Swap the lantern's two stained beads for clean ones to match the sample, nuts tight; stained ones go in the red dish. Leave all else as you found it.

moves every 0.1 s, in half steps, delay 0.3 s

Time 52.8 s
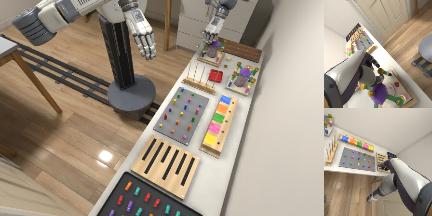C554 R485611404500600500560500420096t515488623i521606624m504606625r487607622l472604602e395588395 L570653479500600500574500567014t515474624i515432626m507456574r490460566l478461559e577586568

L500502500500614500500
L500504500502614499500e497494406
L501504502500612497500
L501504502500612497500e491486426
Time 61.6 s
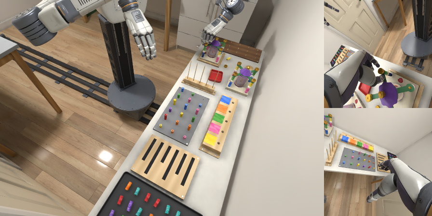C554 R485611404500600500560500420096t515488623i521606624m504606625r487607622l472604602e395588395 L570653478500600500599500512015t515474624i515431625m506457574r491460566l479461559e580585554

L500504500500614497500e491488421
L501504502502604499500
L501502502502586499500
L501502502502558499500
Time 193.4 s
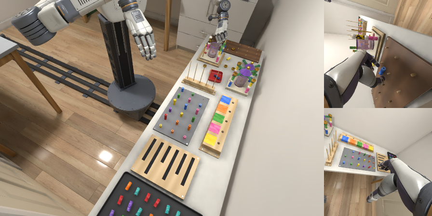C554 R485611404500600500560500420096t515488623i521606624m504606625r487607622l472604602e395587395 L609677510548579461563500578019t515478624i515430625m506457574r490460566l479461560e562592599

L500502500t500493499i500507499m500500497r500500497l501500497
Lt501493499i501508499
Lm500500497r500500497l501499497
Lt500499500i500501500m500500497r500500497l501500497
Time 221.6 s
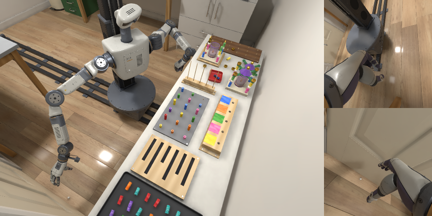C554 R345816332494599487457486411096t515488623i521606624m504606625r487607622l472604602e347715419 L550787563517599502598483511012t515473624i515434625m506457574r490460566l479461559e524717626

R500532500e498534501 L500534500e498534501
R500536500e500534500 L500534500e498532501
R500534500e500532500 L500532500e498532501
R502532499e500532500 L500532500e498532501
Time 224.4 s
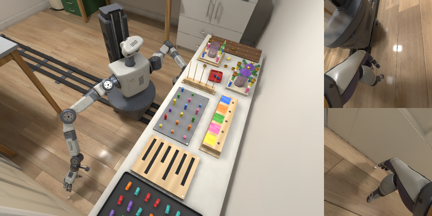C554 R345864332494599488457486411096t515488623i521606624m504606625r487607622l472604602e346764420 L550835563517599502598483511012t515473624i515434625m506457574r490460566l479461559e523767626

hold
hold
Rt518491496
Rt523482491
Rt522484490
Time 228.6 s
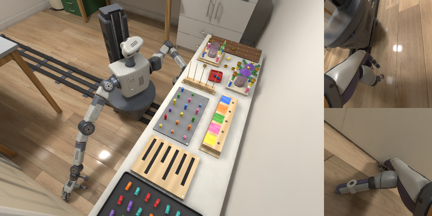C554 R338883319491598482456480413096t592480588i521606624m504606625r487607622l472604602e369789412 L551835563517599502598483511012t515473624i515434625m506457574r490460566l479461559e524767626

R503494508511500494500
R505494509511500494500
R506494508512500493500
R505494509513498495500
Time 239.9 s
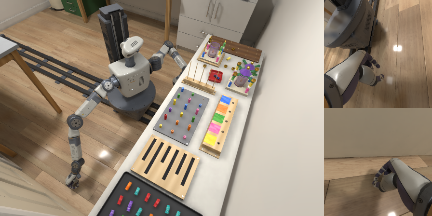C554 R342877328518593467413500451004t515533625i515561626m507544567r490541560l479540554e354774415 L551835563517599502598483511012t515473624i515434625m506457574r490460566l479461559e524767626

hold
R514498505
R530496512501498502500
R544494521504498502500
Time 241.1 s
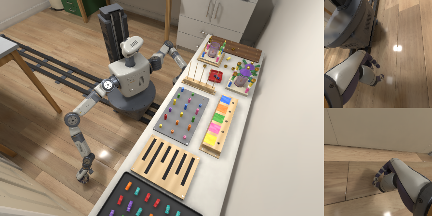C554 R365873340515596475416499446004t515533625i515561626m507544567r490541560l478541554e351768415 L551835563517599502598483511012t515473624i515434625m506457574r490460566l479461559e524766626

R575492535507496502500
R575492535508494504500i500496499
R574490533507494505500
R574490533507496505500
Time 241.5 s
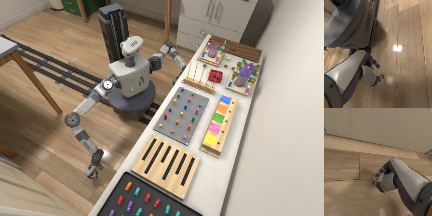C554 R380871347513597480417500444004t515533625i516560625m506544567r490541560l478541554e353768414 L551835563517599502598483511012t515473624i515434625m506457574r490460566l479461559e524766626

R575490535508496504500e528506481
R575490535508496504500
R577490534507494505500
R574492533507494505500
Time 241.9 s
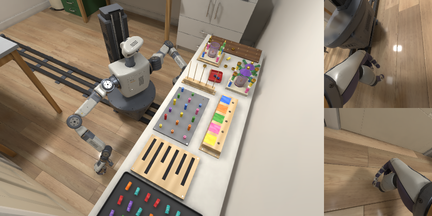C554 R396869355510598486419500441004t515533625i515561625m506544567r490541560l478541554e357770411 L551835563517599502598483511012t515473624i515434625m506457574r490460566l479461559e524766626

R570492531507496505500
R563492529505496503500
R555492525505496503500
R540494519
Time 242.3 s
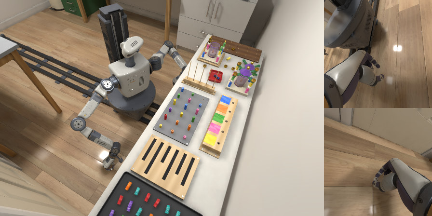C554 R411867362507599490422500438004t515533625i515561625m506544567r490541560l478541554e364772407 L551835563517599502598483511012t515473624i515434625m506457574r490460566l479461559e524767626

R525496513
R513500507
R506500501501500502500
hold
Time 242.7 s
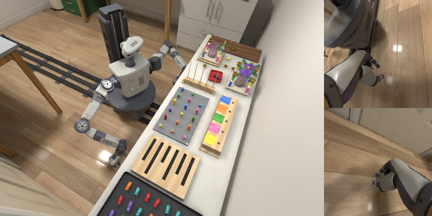C554 R420866367506600493423500436004t515533625i515561625m506544567r490541560l478541554e370774405 L551835563517599502598483511012t515473624i515434625m506457574r490460566l479461559e524767626

hold
hold
hold
hold
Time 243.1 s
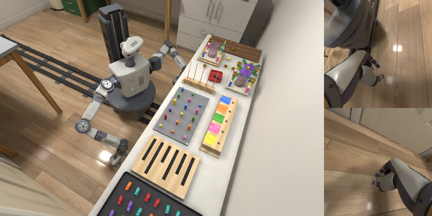C554 R421866367505600493423500437004t515533625i515561625m506544567r490541560l478541554e370774405 L551835563517599502598483511012t515473624i515434625m506457574r490460566l479461559e524767626

hold
hold
hold
hold
hold
hold
hold
R501500502
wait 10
R500498500 L500498500
R500494500e502492499 L500494500
R499488498e502482499 L500486500e497488500
R500480500e500476500 L500480500e498484501
R500474500e500472500 L500474500e498474501
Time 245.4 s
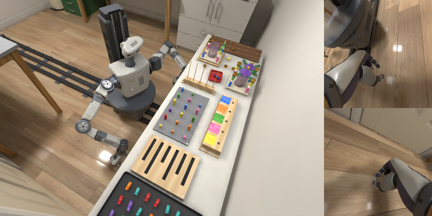C554 R421865367505600493423500436004t515533625i515561625m506544567r490541560l478541554e371774405 L551835563517599502598483511012t515473624i515434625m506457574r490460566l479461559e524766626

R500468500e500466500 L500468500e498466501
R500460500e500460500 L500462500e498458501
R500456500e500456500 L500458500e500454500
R500450500e497450500 L500450500e498450501
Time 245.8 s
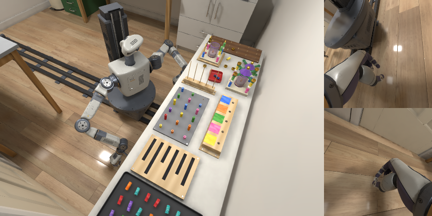C554 R421861367505600493423500436004t515533625i515561625m506544567r490541560l478541554e371768405 L551830563517599502598483511012t515473624i515434625m506457574r490460566l479461559e523761626

R500444500e497448500 L500444500e498450501
R500442500e496446501 L500442500e497448502
R500448500e497450500 L500448500e498450501
R500450500e497452500 L500450500e498452501
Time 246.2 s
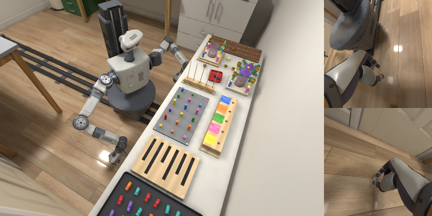C554 R421851367505600493423500436004t515533625i515561625m506544567r490541560l478541554e370758405 L551820563517599502598483511012t515473624i515434625m506457574r490460566l479461559e523751626

R500454500e498454501 L500454500e498454501
R500456500e500454500 L500456500e498456501
R500456500e500454500 L500456500e500454500
R500456500e500454500 L500456500e500452500
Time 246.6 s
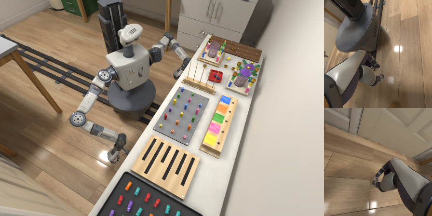C554 R421838367505600493423500436004t515533625i515561625m506544567r490541560l478541554e370748405 L551808563517599502598483511012t515473624i515434625m506457574r490460566l479461559e523741626

R500454500e500454500 L500454500e500452500
R500452500e500452500 L500452500e498452501
R500452500e500452500 L500452500e498452501
R500452500e497452500 L500452500e498452501
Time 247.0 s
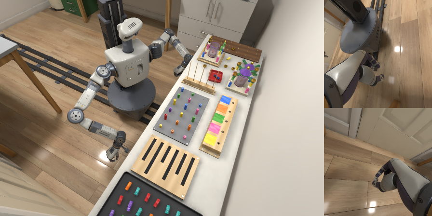C554 R421830367505600493423500436004t515533625i515561625m506544567r490541560l478541554e370738405 L551799563517599502598483511012t515473624i515434625m506457574r490460566l479461559e523731626

R500456500e500454500 L500456500e498454501
R500454500e500454500 L500454500e500454500
R500456500e500454500 L502456499e500454500
R500454500e500452500 L500454500e500454500
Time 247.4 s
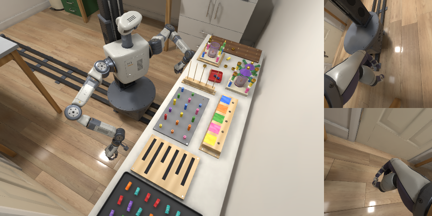C554 R421820367505600493423500436004t515533625i515561625m506544567r490541560l478541554e370728405 L551789564517599502598483511012t515473624i515434625m506457574r490460566l479461559e523721626

R500454500e500452500 L500454500e498454501
R500452500e498452501 L500452500e498452501
R500452500e498452501 L500452500e498452501
R500452500e498452501 L500452500e498450501
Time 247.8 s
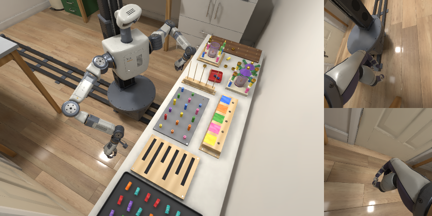C554 R421809367505600493423500436004t515533625i515561625m506544567r490541560l478541554e370718405 L551779564517599502598483511012t515473624i515434625m506457574r490460566l479461559e523712626

R500452500e500452500 L500454500e498452501
R500454500e500452500 L500454500e500452500
R500452500e500452500 L500452500e498452501
R500454500e500452500 L500452500e498452501
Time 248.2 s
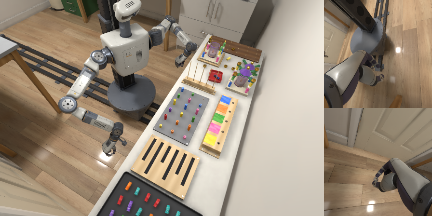C554 R421799367505600493423500436004t515533625i515561625m506544567r490541560l478541554e370708405 L551768564517599502598483511012t515473624i515434625m506457574r490460566l479461559e523702626

R500454500e500452500 L500454500e498452501
R500452500e500452500 L500454500e500452500
R500452500e500454500 L500454500e500452500
R500454500e498454501 L500454500e500454500
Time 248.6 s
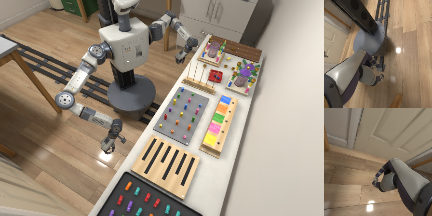C554 R421790367505600493423500436004t515533625i515561625m506544567r490541560l478541554e370698405 L550760564517599502598483511012t515473624i515434625m506457574r490460566l479461559e523692626

R500454500e500454500 L500454500e498454501
R500454500e500452500 L500454500e498452501
R500454500e500452500 L500454500e500452500
R502456499e500454500 L502456499e500454500
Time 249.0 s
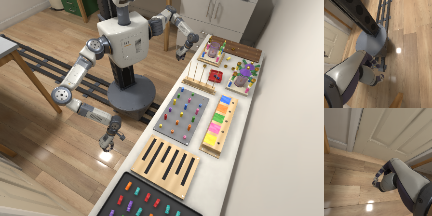C554 R421780367505600493423500436004t515533625i515561625m506544567r490541560l478541554e370688405 L551750564517599502598483511012t515473624i515434625m506457574r490460566l479461559e523682626

R502462499e503456500 L502460499e500454500
R500468500e503462500 L500466500e500458500
R500474500e500470500 L500474500e498468501
R500480500e500480500 L500482500e500480503
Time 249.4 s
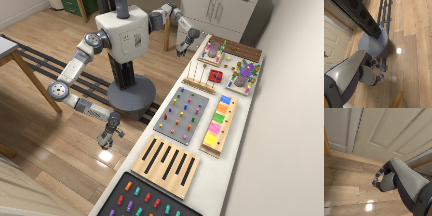C554 R421771367505600493423500436004t515533625i515561625m506544567r490541560l478541554e370679405 L551740563517599502598483511012t515473624i515434625m506457574r490460566l479461559e523672626

R500488500e499488498 L500488500e498488501
hold
hold
R500498500
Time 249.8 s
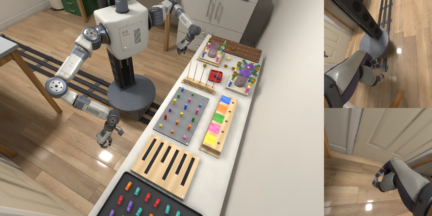C554 R421766367505600493423500436004t515533625i515561625m506544567r490541560l478541554e371674405 L551736564517599502598483511012t515473624i515434625m506457574r490460566l479461559e523667626

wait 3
R500498500 L500496500
R500490500e500490500 L500490500e498490501
R500480500e500480500 L500480500e498480501
R500470500e500470500 L500472500e498470501
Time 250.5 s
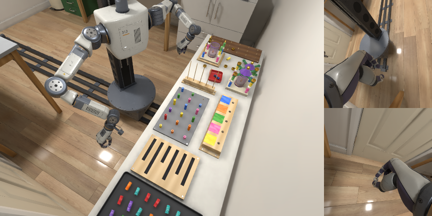C554 R421766367505600493423500436004t515533625i515561625m506544567r490541560l478541554e371674405 L551735564517599502598483511012t515473624i515434625m506457574r490460566l479461559e523667626

R500464500e500462500 L500464500e498462501
R500454500e498454501 L500454500e498454501
R500448500e497450500 L500446500e498450501
R500442500e496448501 L500442500e497452502
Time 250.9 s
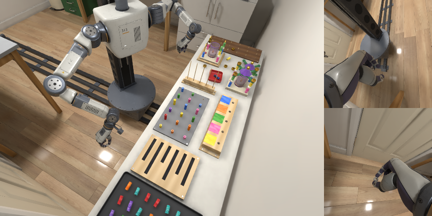C554 R421761367505600493423500436004t515533625i515561625m506544567r490541560l478541554e371668405 L551730564517599502598483511012t515473624i515434625m506457574r490460566l479461559e523661626

R500444500e496450501 L500446500e498452501
R500452500e498452501 L499454498e500454500
R500458500e500454500 L500456500e500454500
R500454500e500452500 L500452500e498452501
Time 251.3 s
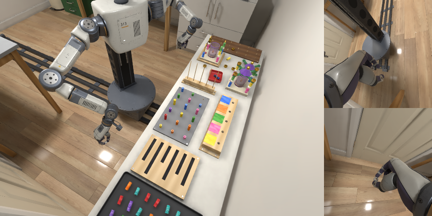C554 R421750367505600493423500436004t515533625i515561625m506544567r490541560l478541554e370658405 L551719563517598502598483511012t515473624i515434625m506457574r490460566l479461559e523651626

R500452500e498452501 L500452500e498450501
R500452500e500452500 L500454500e500452500
R500454500e500452500 L500454500e500452500
R501454502e500452500 L500452500e498452501
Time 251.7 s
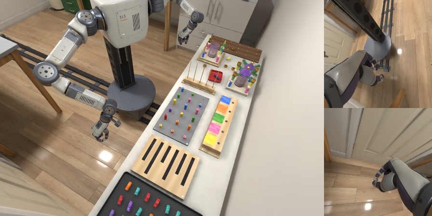C554 R421740367505600493423500436004t515533625i515561625m506544567r490541560l478541554e370648405 L551709563517599502598483511012t515473624i515434625m506457574r490460566l479461559e523641626

R500454500e500452500 L500454500e498452501
R500454500e500452500 L500454500e498452501
R500452500e498452501 L500452500e498452501
R500450500e497452500 L500450500e498452501
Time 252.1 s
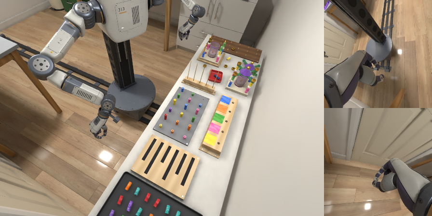C554 R421730367505600493423500436004t515533625i515561625m506544567r490541560l478541554e370638405 L550699563517599502598483511012t515473624i515434625m506457574r490460566l479461559e523631626

R500454500e497454500 L500454500e498454501
R500460500e500458500 L500460500e500458500
R500458500e500456500 L502458499e500456500
R500456500e500454500 L502456499e500454500
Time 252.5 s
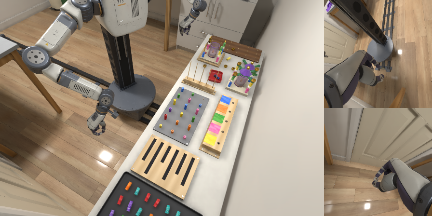C554 R421720367505600493423500436004t515533625i515561625m506544567r490541560l478541554e370628405 L550689564517599502598483511012t515473624i515434625m506457574r490460566l479461559e523621626

R500454500e500452500 L500454500e498452501
R500458500e500454500 L500458500e498454501
R500462500e503456500 L500464500e500454500
R500474500e503468500 L500474500e500466500
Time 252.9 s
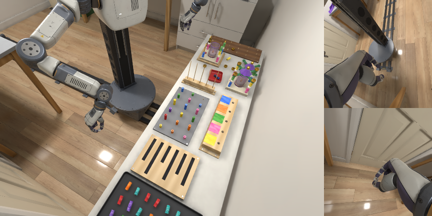C554 R421711367505600493423500436004t515533625i515561625m506544567r490541560l478541554e370619405 L551680563517599502598483511012t515473624i515434625m506457574r490460566l479461559e523612626

R502484499e500482500 L500484500e498480501
Re499494498 Le498494501
hold
hold
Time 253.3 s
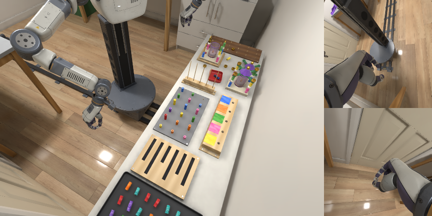C554 R421704367505600493423500437004t515533625i515561625m506544567r490541560l478541554e371612405 L551673563517599502598483511012t515473624i515434625m506457574r490460566l479461559e523605626

hold
L500498500
hold
R508492507499496498500
